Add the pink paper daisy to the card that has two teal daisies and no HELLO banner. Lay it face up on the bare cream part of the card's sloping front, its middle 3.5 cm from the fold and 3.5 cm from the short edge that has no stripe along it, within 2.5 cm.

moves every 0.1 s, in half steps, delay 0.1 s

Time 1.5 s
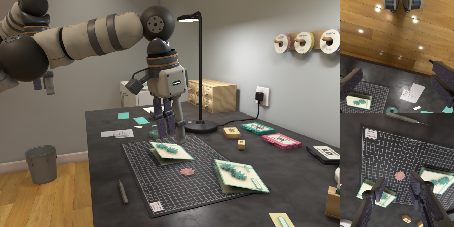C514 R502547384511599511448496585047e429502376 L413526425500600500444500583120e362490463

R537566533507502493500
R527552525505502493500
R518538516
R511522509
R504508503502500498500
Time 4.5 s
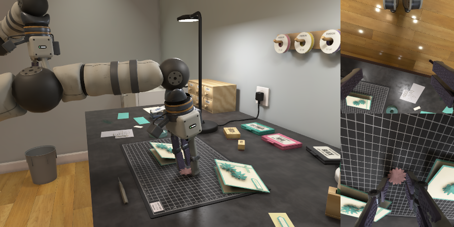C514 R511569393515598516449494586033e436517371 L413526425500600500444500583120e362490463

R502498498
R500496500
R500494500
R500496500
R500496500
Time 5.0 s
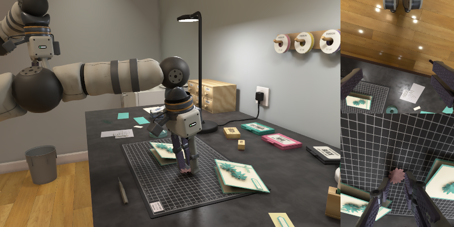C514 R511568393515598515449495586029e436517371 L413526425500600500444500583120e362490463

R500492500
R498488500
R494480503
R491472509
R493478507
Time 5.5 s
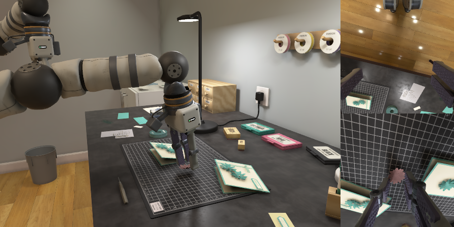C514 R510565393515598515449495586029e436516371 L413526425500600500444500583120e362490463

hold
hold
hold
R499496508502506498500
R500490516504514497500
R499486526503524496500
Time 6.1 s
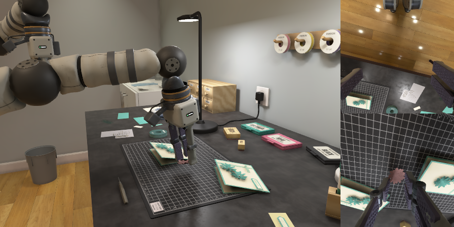C514 R509563394516598515450495587028e434514373 L413526425500600500444500583120e362490463

R501490534505530495500
R499494538505532495500e482502531
R499496540505532495500e484508528
R499500540505532495500
R501502540507532495500
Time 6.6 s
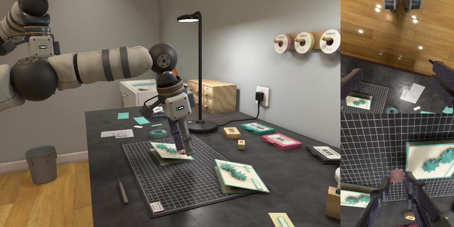C514 R509560403524596514474492596028e430513380 L413526425500600500444500583120e362490463

R501506536507530495500
R500510532505526495500
R501512524503522496500
R500512516504516497500
R501514508502508498500
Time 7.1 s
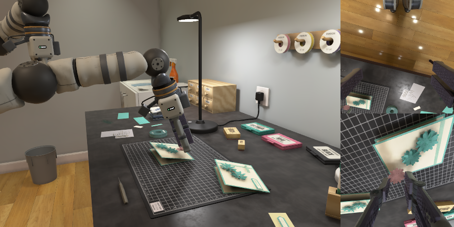C514 R509562412531594512500488599028e427515384 L413526425500600500444500583120e362490463

R501516504
R500514500
R500510498
hold
hold
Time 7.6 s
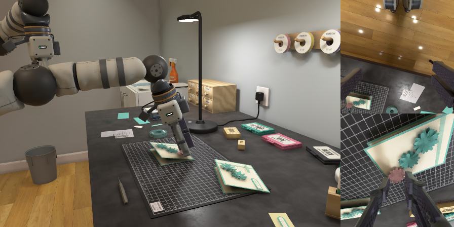C514 R509566413532594512503487599028e426517386 L413526425500600500444500583120e362490463

hold
R500500500500500500517
hold
hold
hold
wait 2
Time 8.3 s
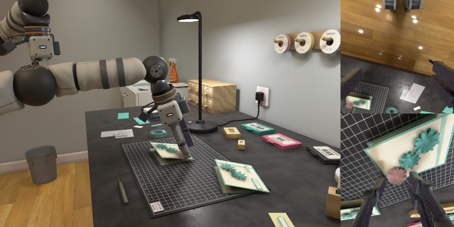C514 R509566413532594512503487599046e426517386 L413526425500600500444500583120e362490463

R500494500
R500482500
R497466492500500500534
R491448481
R481438466500500500540
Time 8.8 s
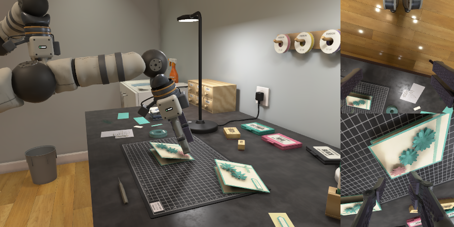C514 R509561412532594512503487599046e426515386 L413526425500600500444500583120e362490463

R473440451500500500540e461460527
R471450447500500500540
R476462453498500502538
R484480470
R492494487
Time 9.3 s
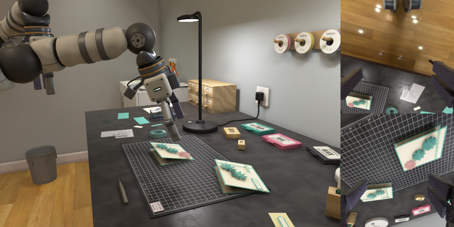C514 R503547400532594512503486599118e418505391 L413526425500600500444500583120e362490463

hold
hold
hold
hold
hold
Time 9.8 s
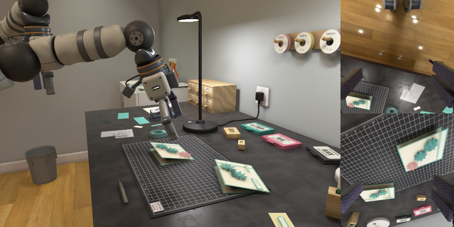C514 R502547400532594512503487599120e417504391 L413526425500600500444500583120e362490463

hold
hold
hold
hold
hold
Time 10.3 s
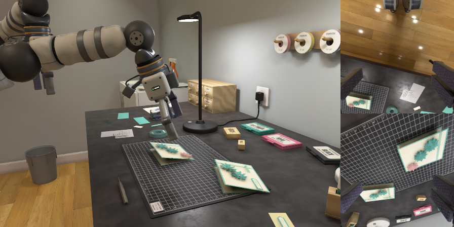C514 R502547400532594511503487599120e417504391 L413526425500600500444500583120e362490463

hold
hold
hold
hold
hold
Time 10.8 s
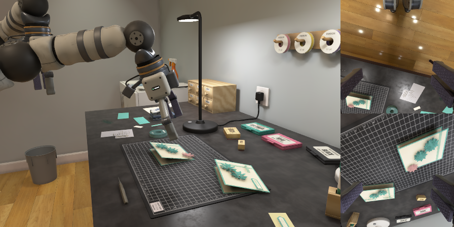C514 R502547400532594511503487599120e417504391 L413526425500600500444500583120e362490463

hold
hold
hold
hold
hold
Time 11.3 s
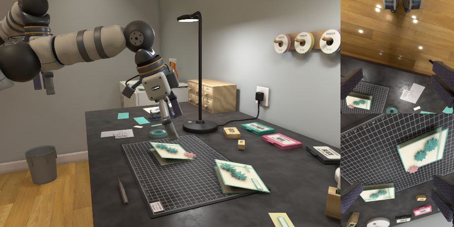C514 R502547400532594511503487599120e417504391 L413526425500600500444500583120e362490463

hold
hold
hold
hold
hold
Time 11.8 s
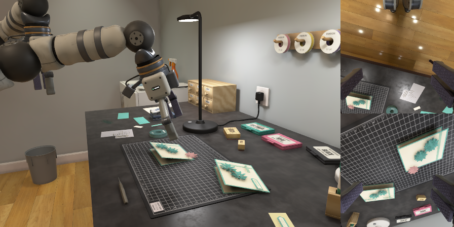C514 R502547400532594511503487599120e417504391 L413526425500600500444500583120e362490463

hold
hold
R511506507499494496460
R522512515499488490460
R535520524496482486460
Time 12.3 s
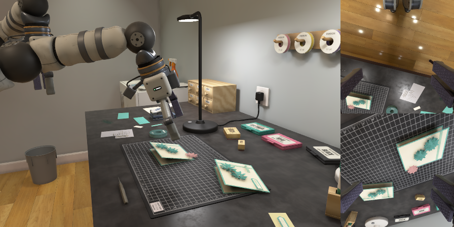C514 R504548401533594512500487599120e417504391 L413526425500600500444500583120e362490463

R544526530496476484500
R549532534498474482460
R549532534497474480460
R547534534495472480474
R545538532495472480500
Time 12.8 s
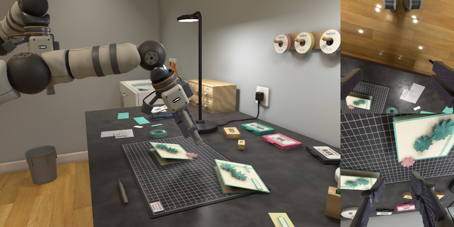C514 R515555409543589517477493597041e423510388 L413526425500600500444500583120e362490463

R540536525498476482500
R531530520498480486500
R520522515499486490500
R513520510501490494500
R509518505501494496500
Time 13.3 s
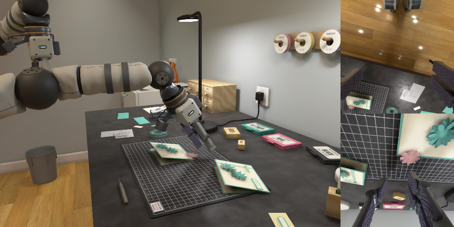C514 R523564414550584523459500591040e429518383 L413526425500600500444500583120e362490463

R504520499
R500518502
R500512502
hold
hold
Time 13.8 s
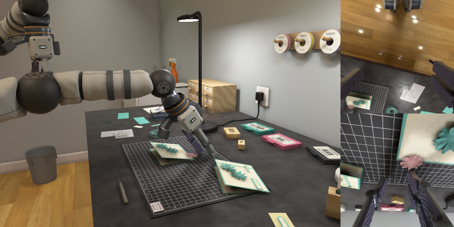C514 R524568415550583524457500590040e430521383 L413526425500600500444500583120e362490463

R497500494
R492502489e485496520
R489502489e481496525
R485502492
R481502492
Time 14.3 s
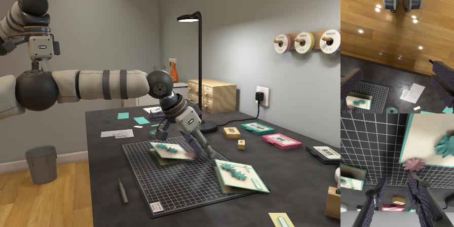C514 R522568413551583524457499590040e427520386 L413526425500600500444500583120e362489463

R479500491
R479500491
R483498492
R485498494
R489498493
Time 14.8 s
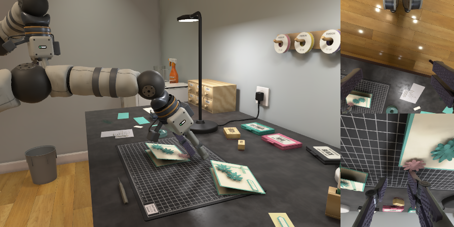C514 R517567411551583524457500590040e421516392 L413526425500600500444500583120e362490463

R494498497
hold
hold
hold
hold
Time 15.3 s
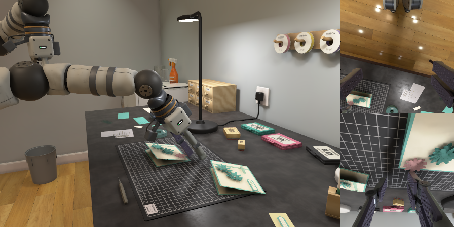C514 R516567410551583524457500590040e420515393 L413526425500600500444500583120e362490463

hold
hold
hold
hold
hold
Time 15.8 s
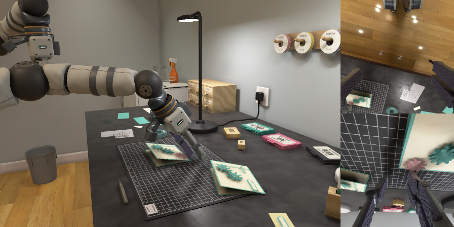C514 R516567410550583524457500590040e420515393 L413526425500600500444500583120e362490463

hold
hold
hold
hold
hold
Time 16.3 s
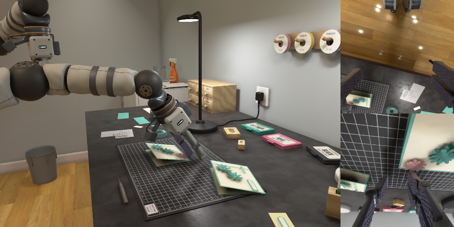C514 R516567410550583524457500590040e420515393 L413526425500600500444500583120e362490463

hold
Re501480492 Le500500500
Re504466485
Re506462481
R500500500e507462477
Re509468477
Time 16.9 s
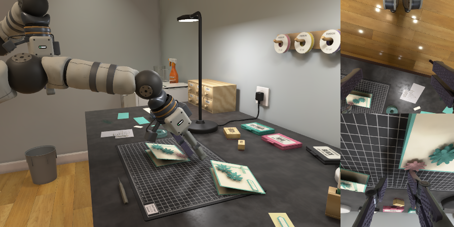C514 R516567410551583524457500590040e420510391 L413526425500600500444500583120e362490463

Re509472477
R498498500e507476479
R496498499e502482488
R494500497e496488497
R494498497e492490501
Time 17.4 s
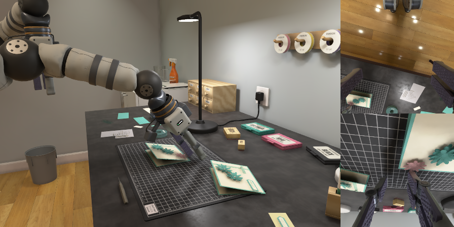C514 R516567410551583524457500590040e422503385 L413526425500600500444500583120e362490463

R494498497e494492501
R494500497
R496498499
hold
hold
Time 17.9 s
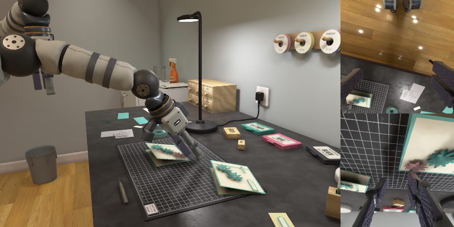C514 R514567409551583524457500590040e421501386 L413526425500600500444500583120e362490463

hold
hold
hold
R500498500
R500494500
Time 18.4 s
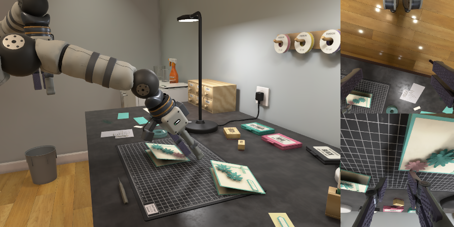C514 R514567409551583524457500590040e421501386 L413526425500600500444500583120e362490463

R502488500
R500480500
R497470496500500500540
R492454487
R484440474500500500540
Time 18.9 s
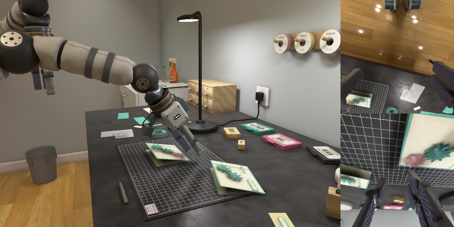C514 R514563409550583524457500590040e420499385 L413526425500600500444500583120e362490463

R476438459500500500540
R469444448500500500540
R471458451498500500540
R479472462498500502540
R489486479498500502540
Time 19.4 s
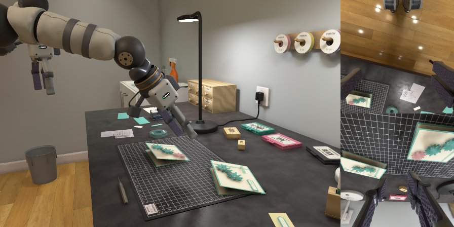C514 R508548398551582524457500590044e413485381 L413526425500600500444500583120e362490463

R495496493500502500540
R498502500500502500540
hold
hold
R500500500
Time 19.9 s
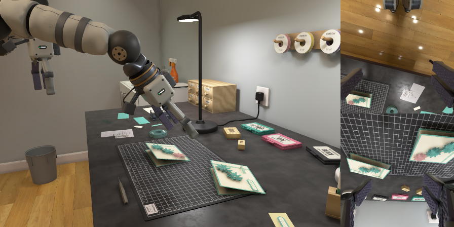C514 R506546396551583524458500591106e411483380 L413526425500600500444500583120e362490463

hold
hold
hold
hold
hold
